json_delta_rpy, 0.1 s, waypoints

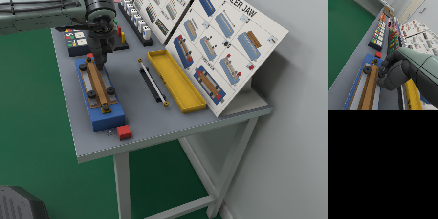R 603 24 878, -1 0 -100, 38 92 0, 26, tips 20 34 148, 30 79 149, 8 78 150, -14 49 79. Base. Camera 375 -690 1361, 42 60 -68, 86 -51 7

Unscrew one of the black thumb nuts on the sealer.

{"arm": {"position": {"x": -0.1, "y": 0.7, "z": -1.3}, "rotation": {"roll": -0.2, "pitch": -0.5, "yaw": -19.5}, "thumb": {"thumb_x": 0.3, "thumb_y": 0.8, "thumb_z": 0.0}, "index": {"index_x": 0.9, "index_y": -0.9, "index_z": 0.0}, "middle": {"middle_x": 0.0, "middle_y": 0.9, "middle_z": 0.0}, "ring": {"ring_x": 0.0, "ring_y": 0.0, "ring_z": -0.3}}, "base": {"forward": -1.1, "left": 0.0, "turn_left": 0.0}}
